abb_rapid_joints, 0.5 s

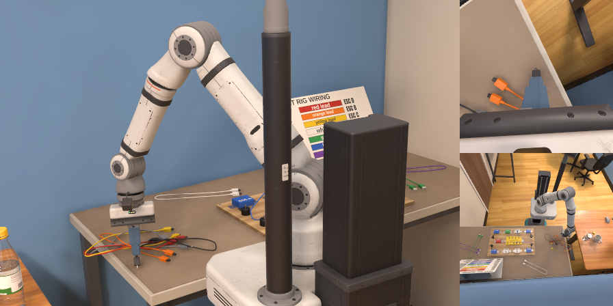R joints -38 34 117 10 33 48, 400 291 865, -12 3 -99, 32 95 -1, 0. Torso joints 514. Base. Camera -1044 737 1576, 85 -43 -29, -46 -89 -3
MoveAbsJ [-37.7,34.1,117.5,10.3,33.4,47.7], vmax, fine, tool0;
g_MoveTo 0.0;
Set_torso [513.8];
Set_base [0.0,0.0,0.0];

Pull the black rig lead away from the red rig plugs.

MoveAbsJ [-39.5,32.5,119.0,10.3,32.8,49.3], vmax, fine, tool0;
